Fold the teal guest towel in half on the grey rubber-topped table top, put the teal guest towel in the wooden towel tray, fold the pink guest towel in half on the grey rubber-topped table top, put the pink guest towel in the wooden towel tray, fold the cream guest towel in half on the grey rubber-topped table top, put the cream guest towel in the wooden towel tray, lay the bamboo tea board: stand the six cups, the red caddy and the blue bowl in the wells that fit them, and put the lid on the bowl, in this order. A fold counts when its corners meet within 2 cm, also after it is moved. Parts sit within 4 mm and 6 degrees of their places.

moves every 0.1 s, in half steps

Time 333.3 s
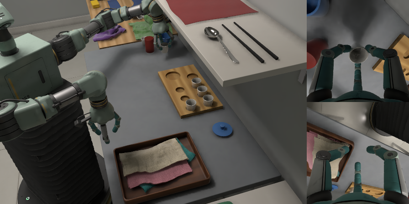C540 R445695437500600500482500598051t500467647i529516646m471517646e388634394 L501703609516599495595483475039t500529647i524486646m477487647e424665619

L522488392e542502481
L523494384e550502478
L523496381e553500475
L523496381e556492472
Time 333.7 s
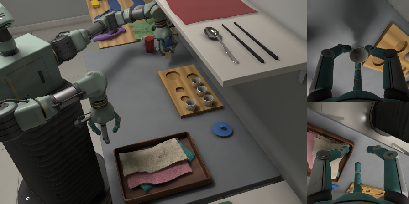C540 R445695437500600500482500598051t500467647i529516646m471517646e388634395 L505703591516599495595483475039t500529647i524486646m477487647e430665616

L521494382e560488468
L523494384
L524496382
L524496382
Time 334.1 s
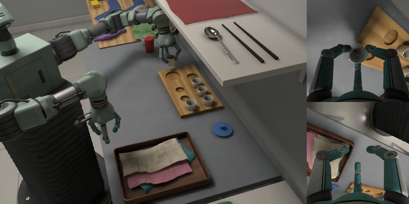C540 R445695437500600500482500598051t500467647i529516646m471517646e388634395 L509703573516599495595483475039t500529647i524486646m477487647e439663611

L523496381
L521496382
L521496382
L521496382
